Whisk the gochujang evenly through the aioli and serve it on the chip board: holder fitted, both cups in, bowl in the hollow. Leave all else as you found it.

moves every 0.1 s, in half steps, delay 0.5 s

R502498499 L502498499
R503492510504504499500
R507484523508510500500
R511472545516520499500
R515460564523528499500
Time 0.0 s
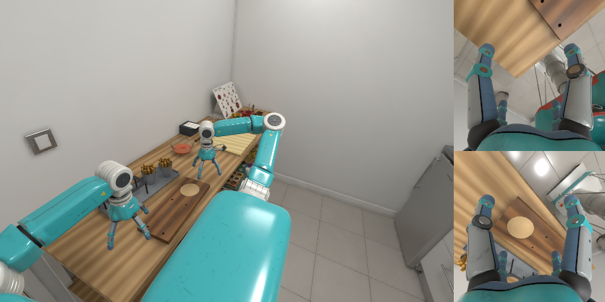C532 R483651451499600500460500408126t500427623i572500623m500572623r428500623e555589451 L430639357500600500541500591126t500573623i573500623m500427623r427500623e402597290

R519452582529536500500
R521446596534540502500
R523444602537542504500
R523442602540542507500
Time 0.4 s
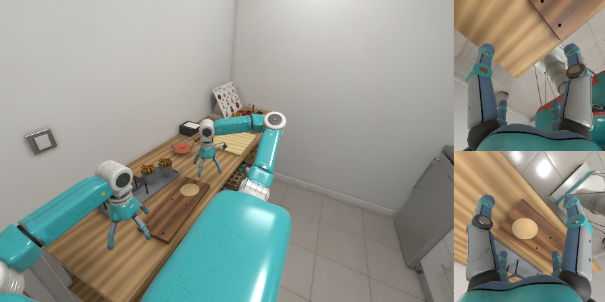C532 R484649455500600504455504411126t500427623i572500623m500572623r428500623e556587450 L430639357500600500541500591126t500573623i573500623m500427623r427500623e402597290

R523442602541540511500
R525442601540538513500
R522448592536534514500
R518456580531530513500
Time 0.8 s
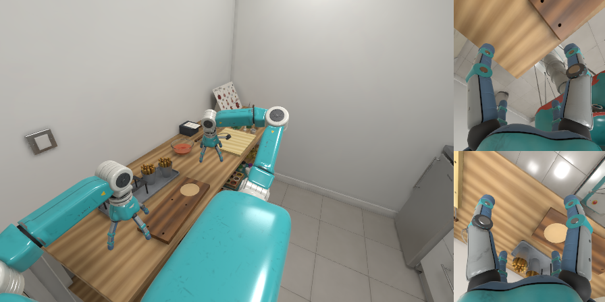C532 R487638474503596526432521430126t500427623i572500623m500572623r428500623e556579444 L430639357500600500541500591126t500573623i573500623m500427623r427500623e402597290

R514466560524522511500
R510476541517514507500
R506486521509508503500
R502492508
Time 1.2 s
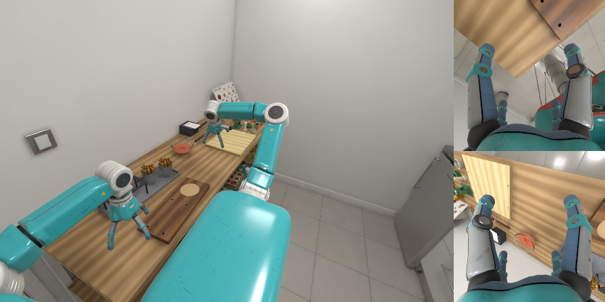C532 R492626497507586551413531461126t500427623i572500623m500572623r428500623e554574440 L430639357500600500541500591126t500573623i573500623m500427623r427500623e402597290

hold
hold
hold
hold
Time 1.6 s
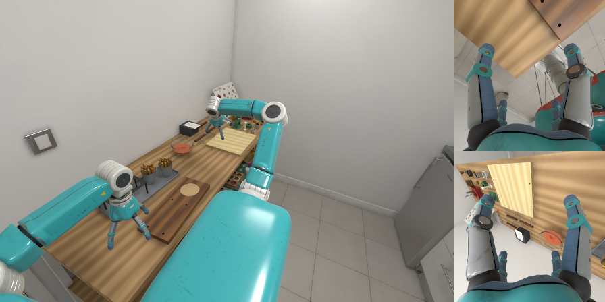C532 R494620509509578562407528478126t500427623i572500623m500572623r428500623e552573440 L430639357500600500541500591126t500573623i573500623m500427623r427500623e402597290

hold
R501496498
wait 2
R504498499500498500500t500501500i499500500m500499500r501500500
R510502497495486491500t500509500i491500500m500491500r509500500
R516506497489472478500t500512500i488500500m500488500r512500500
R522512496484456467500t500511500i489500500m500489500r511500500
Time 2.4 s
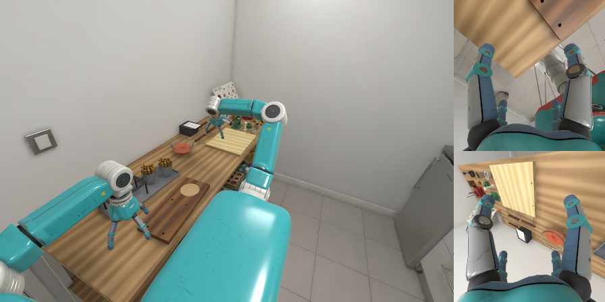C532 R494619510510577563406528480126t500427623i572500623m500572623r428500623e552573440 L430639357500600500541500591126t500573623i573500623m500427623r427500623e402597290

R528516496478446461500t500508499i490500499m500490499r510500499
R530518495475440458500t500506500i490500500m500490500r510500500
R530518495477436459500t500505500i489500500m500489500r511500500
R530518495476434461500t500506500i488500500m500488500r512500500
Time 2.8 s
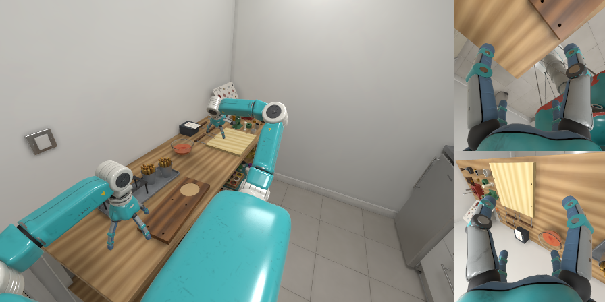C532 R496620510509578562410533472122t500432624i567500624m500567624r433500624e553573440 L430639357500600500541500591126t500573623i573500623m500427623r427500623e402597290

R529518493476432463500t500507500i489500500m500489500r511500500
R529518493477432465500t500508500i489500500m500489500r511500500
R531518493477430467500t500508500i488500500m500488500r512500500
R531518493476430470500t500508500i488500500m500488500r512500500
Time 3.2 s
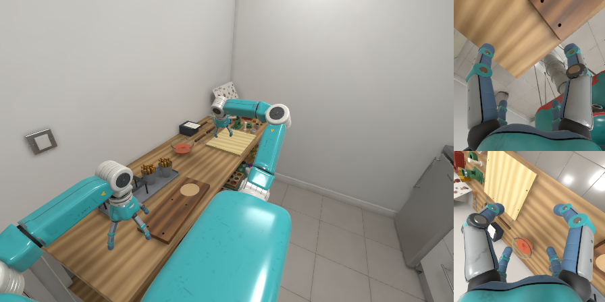C532 R501624509509584553442548434098t500443623i554500623m500554623r446500623e556575441 L430639357500600500541500591126t500573623i573500623m500427623r427500623e402597290

R531518491477430472500t500508500i488500500m500488500r512500500
R531518491477428473500t500511500i494500500m500494500r506500500
R531518491476426476500t500512500i494500500m500494500r506500500
R530518489477426478500t500512500
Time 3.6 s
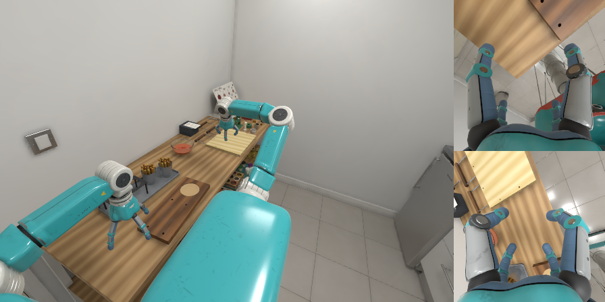C532 R507629507508590543495543410077t500451623i542500623m500542623r458500623e560577441 L430639357500600500541500591126t500573623i573500623m500427623r427500623e402597290

R532518488478426482500t500507498i487500496m500487496r513500496
R531518486478426484500t500503500i499500500m500499500r501500500
R531518486477424486500t500502500i501500500m500501500r499500500
R531518486478424488500
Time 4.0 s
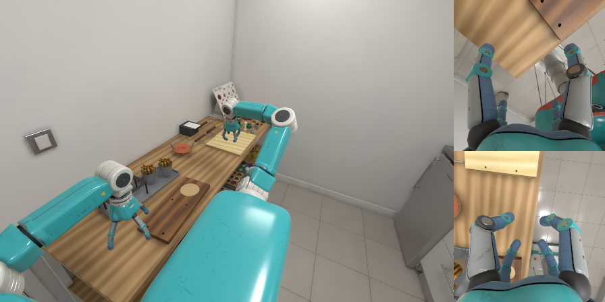C532 R514633505508595531551523417055t500462623i531500623m500531623r469500623e563578440 L430639357500600500541500591126t500573623i573500623m500427623r427500623e402597290

R531518486478424490500
R533518484479424492500
R533518484477424494500
R531516484478424496500
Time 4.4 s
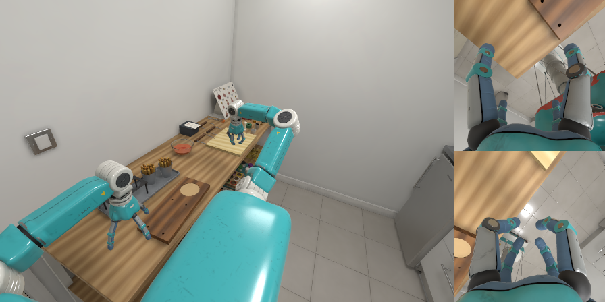C532 R521638502507598520589502455039t500471623i524500622m500524622r476500622e566580440 L430639357500600500541500591126t500573623i573500623m500427623r427500623e402597290

R529516487481430499500
R522512489484446501500
R516508491490462501500
R507504496494480500500
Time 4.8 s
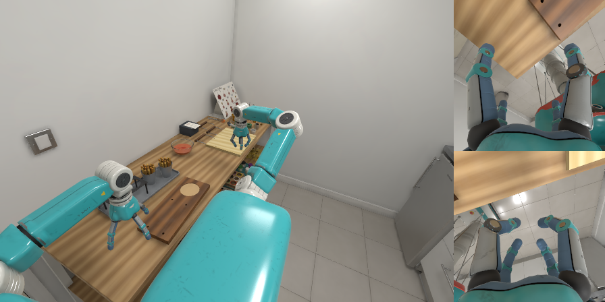C532 R527642500507599509600493504041t500472623i527500623m500527623r473500623e568581439 L430639357500600500541500591126t500573623i573500623m500427623r427500623e402597290

R504500499498494501500
hold
hold
hold
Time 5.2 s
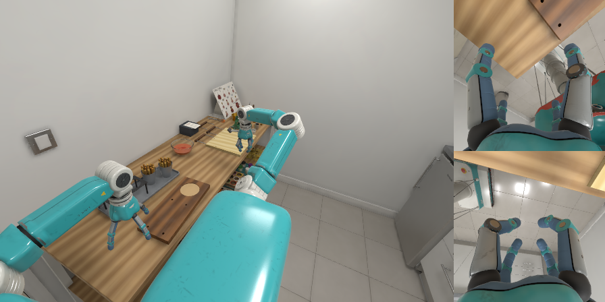C532 R533646497506600498585496552041t500473623i527500623m500527623r473500623e570583439 L430639357500600500541500591126t500573623i573500623m500427623r427500623e402597290

B500500501
B500500506
B499500513
B498500521
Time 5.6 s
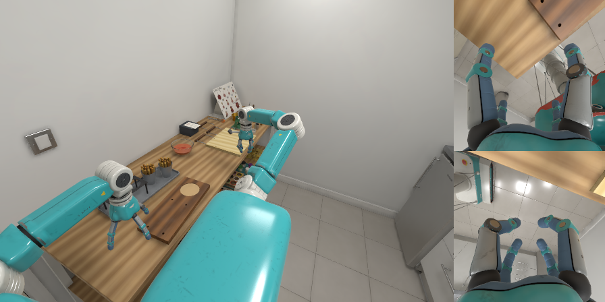C532 R534647496506600496580497560041t500473623i527500623m500527623r473500623e570583439 L430639357500600500541500591126t500573623i573500623m500427623r427500623e402597290

R501496498 L503496497 B497501527
B497502533
R498498501 B497502539
B497503545
B496504551
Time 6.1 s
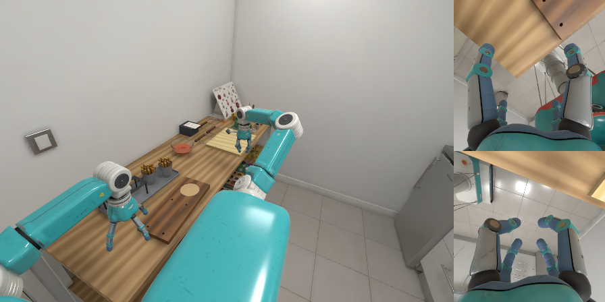C532 R530647497506600496579497561041t500473623i527500623m500527623r473500623e569583440 L429640355501600500539500592126t500573623i573500623m500427623r427500623e403597289

R500498500 L499498498 B495505556
B495506563
R498498499 B495508570
R498498499500498500500 B494509575
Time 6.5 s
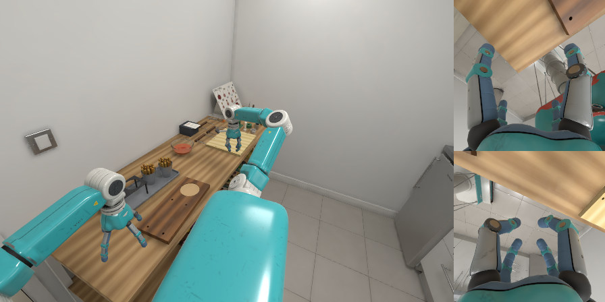C532 R514647498507600497572497569041t500473623i527500623m500527623r473500623e559583445 L428639347500600500530500595126t500573623i573500623m500427623r427500623e407597280

B494510580
B495512586
R498496499 L499498498 B495514590
B495515594
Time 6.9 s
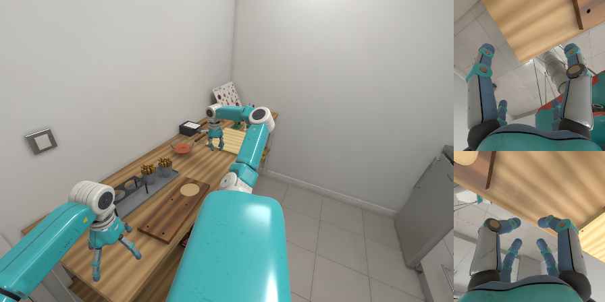C532 R488647497507600498561497579041t500473623i527500623m500527623r473500623e542583452 L427639335500600500514500599126t500573623i573500623m500427623r427500623e416597265

R500498500 B496517597
B496518597
B495520596
B495522596
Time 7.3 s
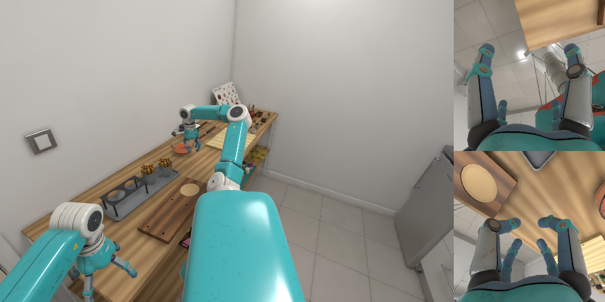C532 R455647490507600500543497590041t500473623i527500623m500527623r473500623e518583456 L428639318500600500494500600126t500573623i573500623m500427623r427500623e432597249

B495525595
R499498498 B495526594
B494528593
L500498500 B494530589
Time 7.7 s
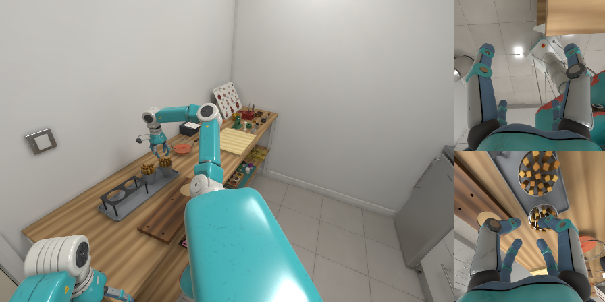C532 R417647471507600501519497598041t500473623i527500623m500527623r473500623e487583455 L433639299500600501470499595126t500573623i573500623m500427623r427500623e454597232

B494533587
B494535583
B493537577
B493539573
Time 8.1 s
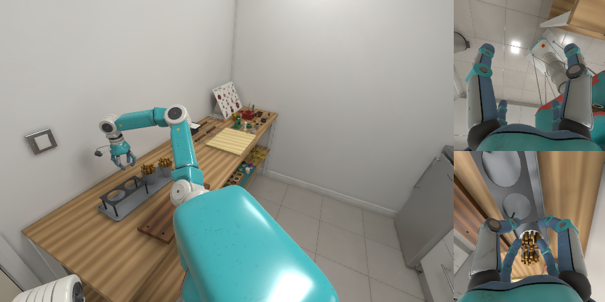C532 R387647447507600503497497600041t500473623i527500623m500527623r473500623e455583445 L441639282500600501449499586126t500573623i573500623m500427623r427500623e479597221

R503498503e502506506 B493541571
B493543565
B493544559
B494547552
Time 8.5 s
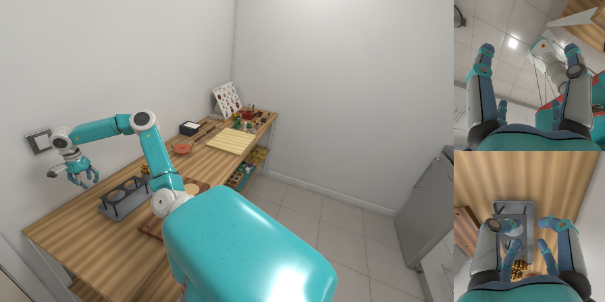C532 R358647410506600505470497595041t500473623i527500623m500527623r473500623e427583428 L454639265500600501428499570126t500573623i573500623m500427623r427500623e504598217

B494548543
R500498500 B494550532
R501498510500502500500 B493551532
B493552533
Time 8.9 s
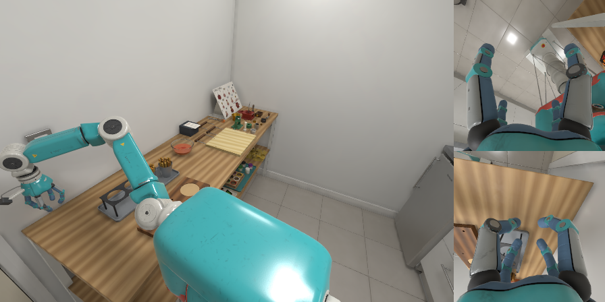C532 R344646379505600505452497588041t500473623i527500623m500527623r473500623e408584411 L466639256500600501416499554126t500573623i573500623m500427623r427500623e525598218

B494552535
B496553534
B498553524
B499554511
